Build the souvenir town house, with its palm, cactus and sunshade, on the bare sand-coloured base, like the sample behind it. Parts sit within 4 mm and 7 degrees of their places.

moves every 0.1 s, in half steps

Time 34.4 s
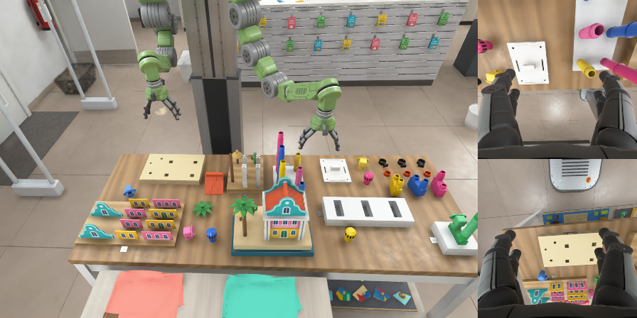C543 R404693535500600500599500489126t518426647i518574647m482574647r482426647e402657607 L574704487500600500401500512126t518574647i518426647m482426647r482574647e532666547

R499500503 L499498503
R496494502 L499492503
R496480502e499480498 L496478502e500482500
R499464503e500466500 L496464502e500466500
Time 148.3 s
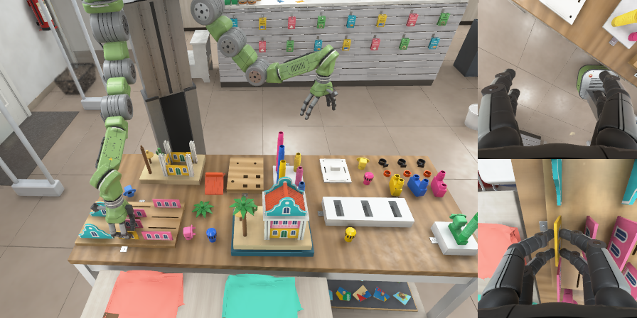C543 R387731403499599488504512599005t518490646i518510647m482511646r482490647e379650486 L581695537500600500410500456126t518574647i518426647m482426647r482574647e514659564

Rt500504500i500495500m500495500r500505500
Rt500500501i500499499m500495500r500501499
Rt500504498i500492496m500494497r500507496
R497490504t500510495i500483492m500486493r500517492
R498480501t500517491i500476487m500479487r500525486
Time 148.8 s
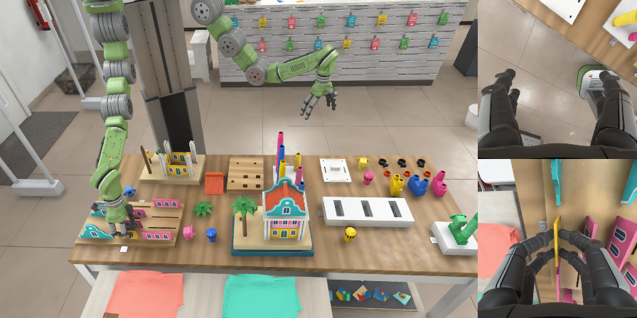C543 R387731403499599488504512599001t518491647i518508646m482508647r482491647e379650486 L581695537500600500410500456126t518574647i518426647m482426647r482574647e514659564

R498466501t500516491i500476487m500478487r500525486
R501454506500498500500m500478488r500524487
R518434533502486499500
R537418559503470501500t500515492
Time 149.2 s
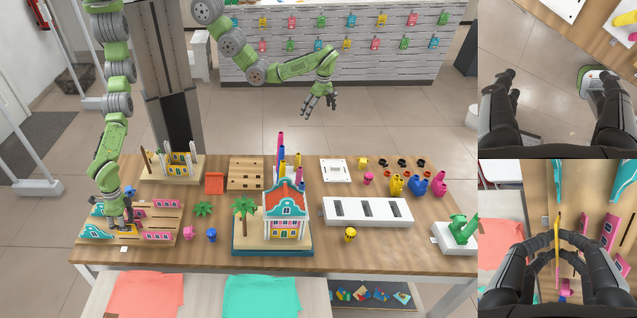C543 R389720406500599488500512599000t518493646i518507646m482507646r482493646e379649490 L581695536500600500410500456126t518574647i518426647m482426647r482574647e514659564

R549418581504460503500
R553426589504456503500
R555434593505454502500
R556442595505450502500
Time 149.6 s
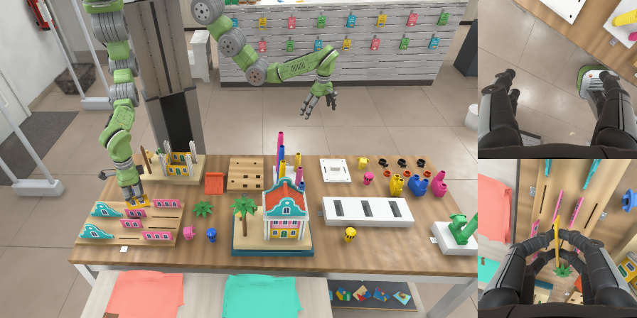C543 R400703424502599489469511594000t518493646i518507646m482507646r482493646e382649506 L581695537500600500410500456126t518574647i518426647m482426647r482574647e514659564

R556452597505448502500
R554462603505446502500
R554470607505444502500e498498563
R555478609504442500500e494508560
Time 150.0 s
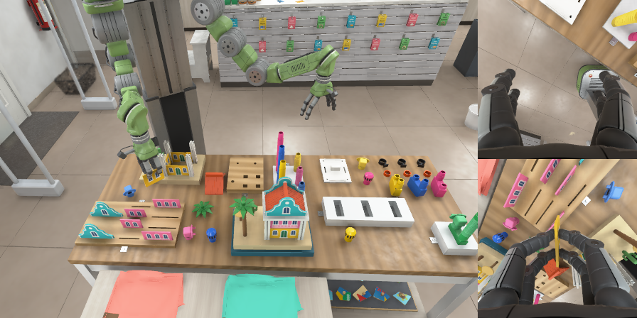C543 R413694446504600492434508575000t518493646i518507646m482507646r482493646e382647521 L581695537500600500410500456126t518574647i518426647m482426647r482574647e514659564

R556486611504444500500e491514555
R554490612504444500500e489510551
R556492611504444498500e487510546
R556494611504446498500e484512538 Le502498499
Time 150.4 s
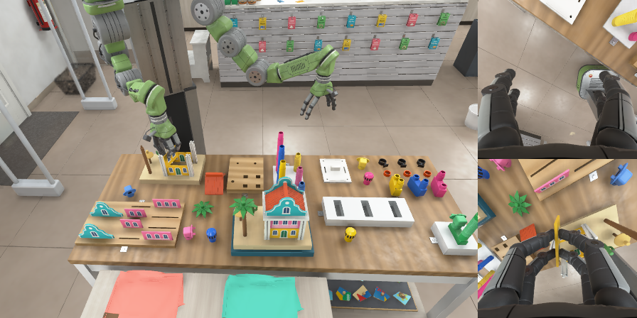C543 R424691467506600495411508546000t518493646i518507646m482507646r482493646e379650534 L581695537500600500410500456126t518574647i518426647m482426647r482574647e514659564

R555500609504448498500e483504532
R549502598504452498500e484500525
R534506570502466499500
R517510539501482497500
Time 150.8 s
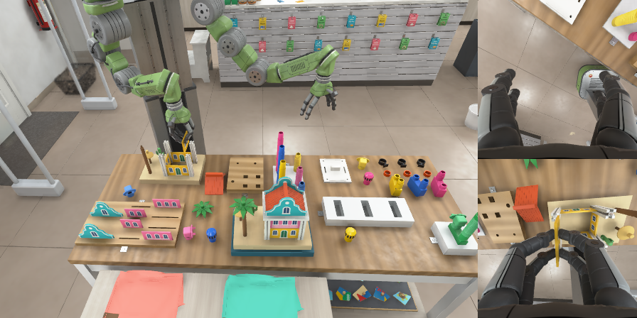C543 R436691490508600498401508509000t518493646i518507646m482507646r482493646e375651540 L581695537500600500410500456126t518574647i518426647m482426647r482574647e514659564

R506508515
R498502505502498499500
hold
R498500501502500499500
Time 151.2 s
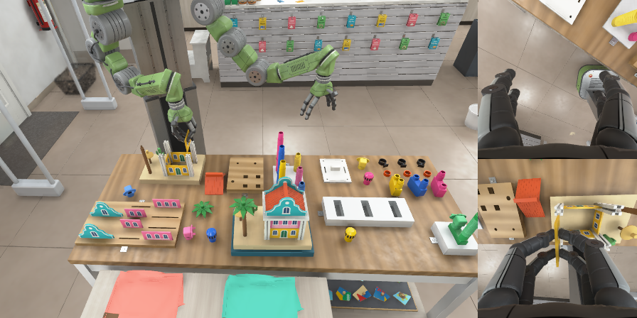C543 R437692492509600499401509506000t518493646i518507646m482507646r482493646e375651540 L581695537500600500410500456126t518574647i518426647m482426647r482574647e514659564

hold
hold
R498500501
R497504499498502501500
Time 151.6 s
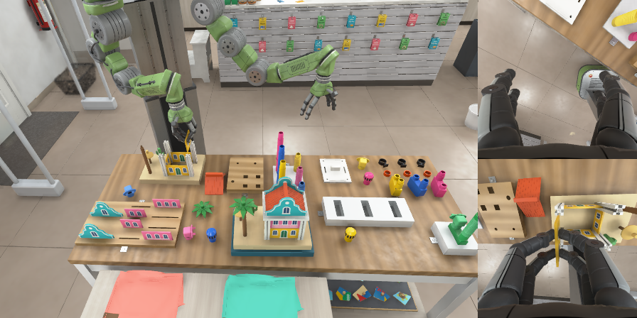C543 R438693492509600500401509506000t518493646i518507646m482507646r482493646e375651540 L581695537500600500410500456126t518574647i518426647m482426647r482574647e514659564

R497510499
R498514501
R498518501
R496518502
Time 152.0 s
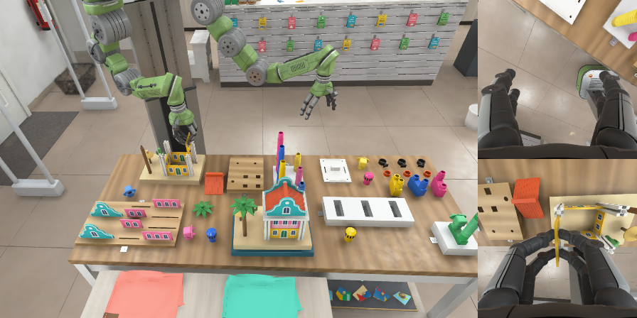C543 R438696492508600499401508507000t518493646i518507646m482507646r482493646e375653540 L581695537500600500410500456126t518574647i518426647m482426647r482574647e514659564

R496510500
hold
hold
hold
R498532501
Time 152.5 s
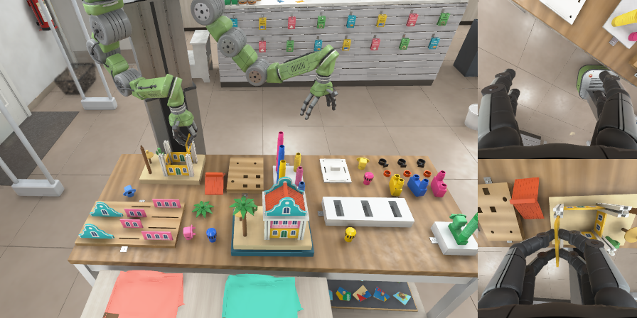C543 R438697492508600499401508507000t518493646i518507646m482507646r482493646e375653540 L581695537500600500410500456126t518574647i518426647m482426647r482574647e514659564

R498564501
R496580502
R496584500
R496578500
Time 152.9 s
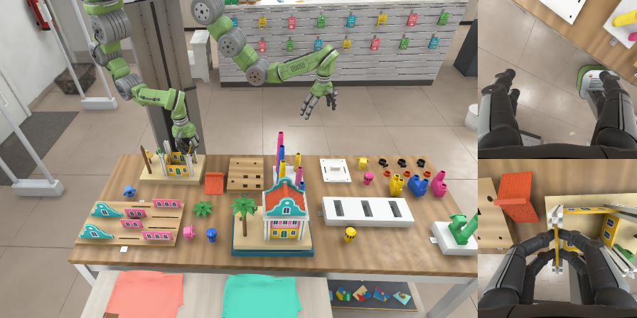C543 R438714492508600499401508507000t518493646i518507646m482507646r482493646e373660541 L581695537500600500410500456126t518574647i518426647m482426647r482574647e514659564

R498564501
R498548501
R496532502
R496514502
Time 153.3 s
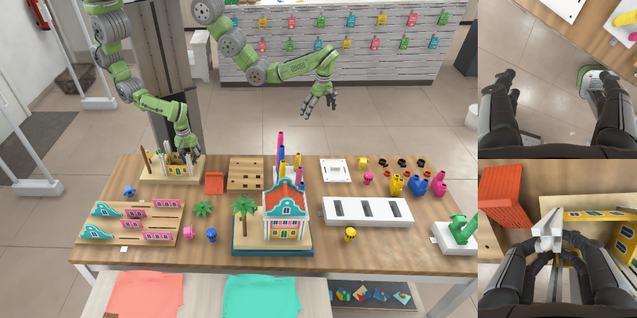C543 R438725492508600499401508507000t518493646i518507646m482507646r482493646e373664541 L581695537500600500410500456126t518574647i518426647m482426647r482574647e514659564

R496504502
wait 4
R497498499t500508496i500488495m500488495r500512495
R497496499t500499500i500499500m500499500r500501500
R498496501i500501500m500501500r500499500
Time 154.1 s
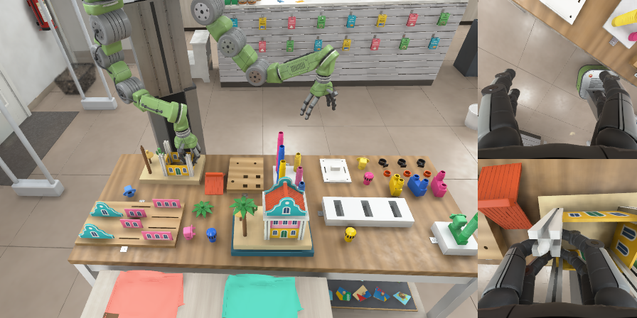C543 R438725492508600499401508507000t518492646i518508647m482508646r482492646e373664542 L581695537500600500410500456126t518574647i518426647m482426647r482574647e514659564

R498496501t500499500i500502500m500501500r500499500
Rt500499499i500502499m500502499r500498499
Rt500498499i500502499m500502499r500498499
Rt500494500i500506500m500506500r500493500
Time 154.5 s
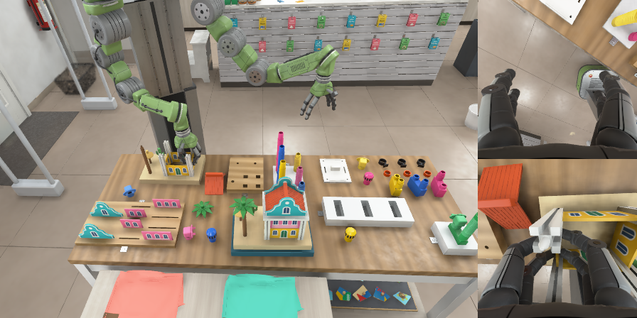C543 R438725492508600499401508507004t518490646i518510646m482510646r482490646e373664542 L581695537500600500410500456126t518574647i518426647m482426647r482574647e514659564

hold
Rt500496501
R496498502r500498500
R496490502i500501500
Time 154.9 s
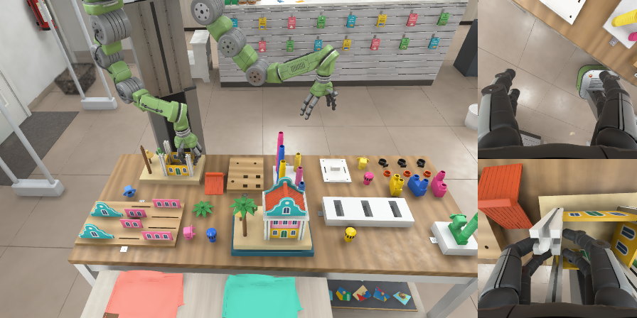C543 R438725492508600499401508507015t518485646i518515647m482515646r482484647e373664542 L581695537500600500410500456126t518574647i518426647m482426647r482574647e514659564

R498478501
R498462501
R498446501
R496416497500502500500
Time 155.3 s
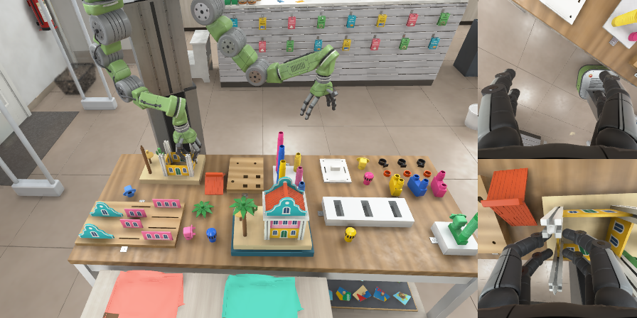C543 R438717492509600499401509507015t518484646i518516647m482516646r482484646e373661542 L581695537500600500410500456126t518574647i518426647m482426647r482574647e514659564

R493384495501506502500
R490390485501516502500
R484422475501528502500
R473470455501542502500
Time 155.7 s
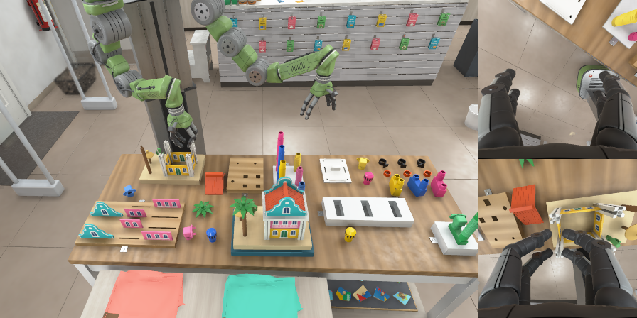C543 R436696488508600498402508519015t518484646i518516647m482516646r482484646e375654539 L581695537500600500410500456126t518574647i518426647m482426647r482574647e514659564

R459512438501556502500
R445536421499562503500
R432542409498562501500
R423534405497560499500e508510473
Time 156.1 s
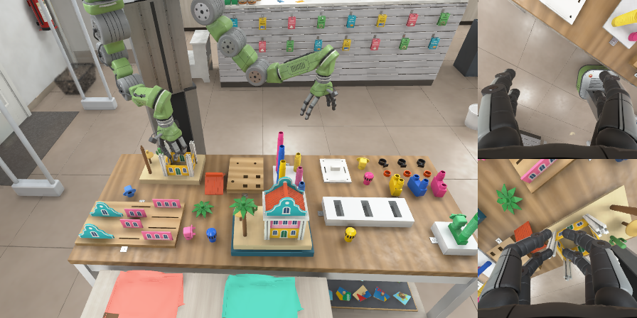C543 R425701472505600496420507560015t518484646i518516647m482516646r482484646e378658535 L581695537500600500410500456126t518574647i518426647m482426647r482574647e514659564

R421524406496556500500e507504467
R420518407496554500500e509508458
R420518407496552500500
R420524407496552500500
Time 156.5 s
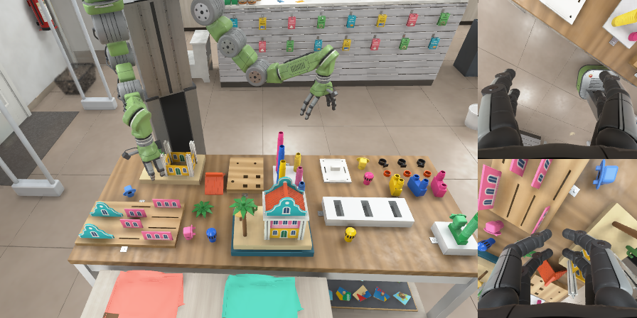C543 R408706451503600493451508587015t518484646i518516647m482516646r482484646e379659526 L581695537500600500410500456126t518574647i518426647m482426647r482574647e514659564

R420532409496556500500
R424546416495558498500
R431560424492558498500
R449558448495546498500
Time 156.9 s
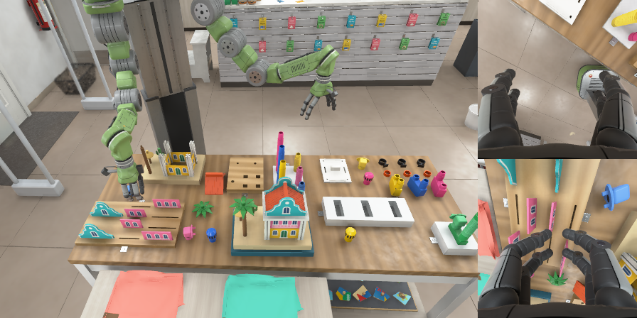C543 R391716432501599489492511599015t518484646i518516647m482516646r482484646e378662515 L581695537500600500410500456126t518574647i518426647m482426647r482574647e514659564

R472546474496526500500
R490540490496512500500
R497540499
R499534503
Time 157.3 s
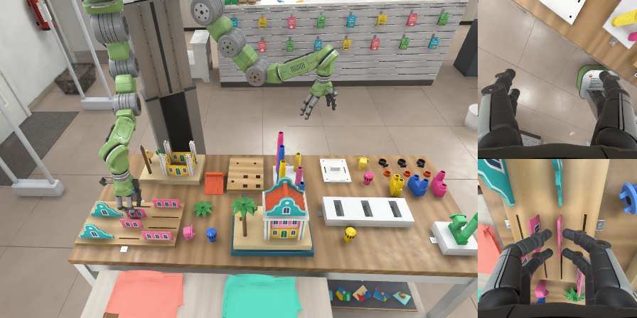C543 R388726428499599488505512599015t518484646i518516647m482516646r482484646e378665512 L581695537500600500410500456126t518574647i518426647m482426647r482574647e514659564

R498526501
R500516500
hold
hold
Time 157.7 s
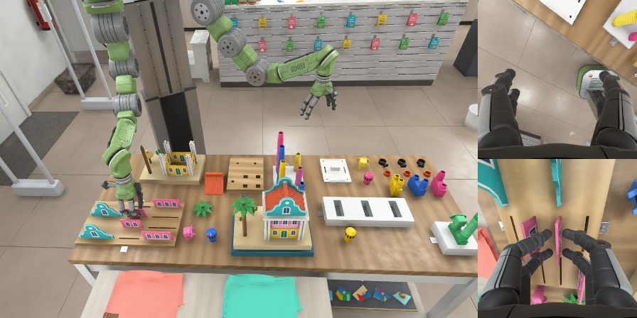C543 R388730428499599488505513599015t518484646i518516647m482516646r482484646e378665513 L581695537500600500410500456126t518574647i518426647m482426647r482574647e514659564

hold
R499502503t500504500i500496500m500496500r500504500
R499504503t500505500i500495500
Ri500495500m500496500r500504500
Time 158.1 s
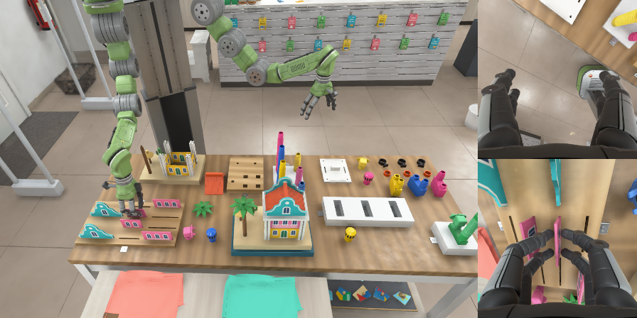C543 R388731428499599487505513599008t518488646i518513647m482513646r482487646e378666513 L581695537500600500410500456126t518574647i518426647m482426647r482574647e514659564

R498500501t500505500i500495500m500495500r500505500
Rt500505500i500495500m500495500
Rt500505500i500495500m500495500r500505500
Rt500499500i500499500m500495500r500505500
Rt500499500m500500499r500502500
